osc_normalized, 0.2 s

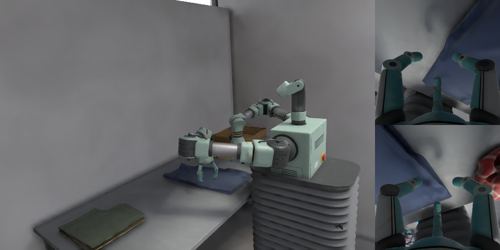R 419 -128 866, -1 -1 -100, -86 -51 1, 69, tips 0 -43 147, 37 21 146, -37 21 147. L 464 163 854, -2 7 -100, 91 -42 -5, 69, tips 0 42 147, 37 -21 147, -37 -21 146. Base. Camera -372 1257 1492, 63 -74 -24, -77 -63 -8

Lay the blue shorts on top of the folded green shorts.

[0.134, 0.019, -0.018, 0.000, 0.000, 0.000, 0.02, 0.000, 0.000, 0.000, 0.000, 0.000, 0.000, 0.000, 0.000, 0.000, 0.073, -0.004, -0.007, -0.020, -0.001, -0.026, 0.02, 0.000, 0.000, 0.000, 0.000, 0.000, 0.000, 0.000, 0.000, 0.000, 0.000, 0.000, 0.000]
